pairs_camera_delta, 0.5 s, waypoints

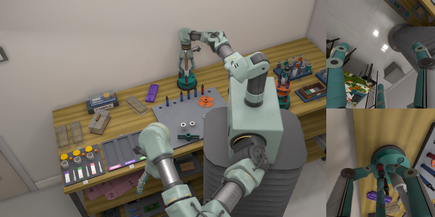R 148 -251 2060, 6 77 63, -8 63 -77, 29, tips 0 -22 146, 19 11 146, -20 11 146. L -4 246 1097, 8 68 73, 11 -73 67, 142, tips 0 82 147, 71 -41 147, -71 -41 147. Base. Camera 1429, -8 -68 -73

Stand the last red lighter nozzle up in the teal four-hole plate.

R: position x=-3 y=-26 z=-29 rotation rx=-0.3 ry=-0.3 rz=+0.3 grip=+1 thumb thumb_x=+0 thumb_y=+1 thumb_z=+0 index index_x=+0 index_y=+0 index_z=+0 middle middle_x=+0 middle_y=+0 middle_z=+0 | L: position x=+1 y=+0 z=-1 rotation rx=+0.1 ry=+0.0 rz=+0.0 | base forward=+0 left=+0 turn_left=+0.1
